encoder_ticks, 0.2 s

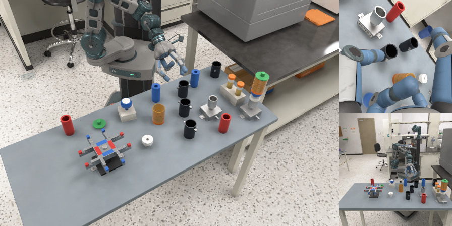R joints 35 -134 2 121 39 16 114, 330 347 182, 52 56 -65, 76 -65 5, 63, tips 0 -41 157, 93 0 158, 0 41 158, 24 0 98. Torso joints 499. Base. Camera 1386 514 1055, -68 -11 -73, -21 98 4
2442,522,2076,3426,2491,2233,3340,63,0,-41,157,93,0,158,0,41,158,24,0,98,499,0,0,2048

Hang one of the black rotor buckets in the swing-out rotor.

2297,511,2140,3419,2608,2289,3503,63,0,-41,157,93,0,158,0,42,158,23,0,99,499,0,0,2048
